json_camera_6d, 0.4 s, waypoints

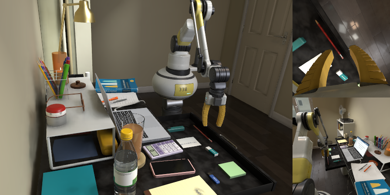R 324 135 1127, -2 92 40, 100 3 -3, 48. Camera 590, 5 -93 -37
{"arm": {"position": [0.324, 0.135, 1.127], "rotation": [0.042, -0.398, 0.916, 0.999, 0.033, -0.032], "gripper": 0.048}}

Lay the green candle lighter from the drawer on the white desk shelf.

{"arm": {"position": [0.230, 0.112, 1.144], "rotation": [0.475, -0.389, 0.789, 0.879, 0.187, -0.438], "gripper": 0.048}}
